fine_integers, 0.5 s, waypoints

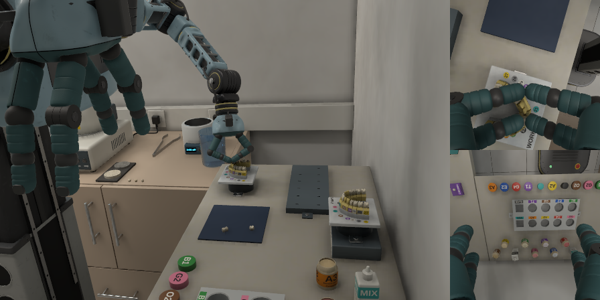R 341 -359 375, 0 0 -100, 0 100 0, 112, tips 19 -66 131, 19 66 131, -19 66 131, -19 -66 131. L 308 275 74, 10 -36 -93, -96 -28 0, 0, tips 19 7 109, 19 -8 109, -19 -9 109, -19 8 109. Base. Camera 541 -655 489, -24 90 -36, 97 23 -8
34099,-35917,37469,-18,-31400,-32,11170,1857,-6591,13113,1857,6574,13119,-1857,6574,13119,-1857,-6577,13119,30779,27501,7444,23012,-17269,4390,0,1857,720,10856,1857,-763,10856,-1857,-873,10878,-1857,801,10891,0,0,0

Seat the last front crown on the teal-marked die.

34088,-35937,37473,-17,-31405,-23,11170,1857,-6583,13116,1857,6567,13122,-1857,6567,13123,-1857,-6567,13123,30771,27388,6876,22902,-17308,4274,0,1857,752,10812,1857,-728,10818,-1857,-840,10795,-1857,754,10807,-11,19,2
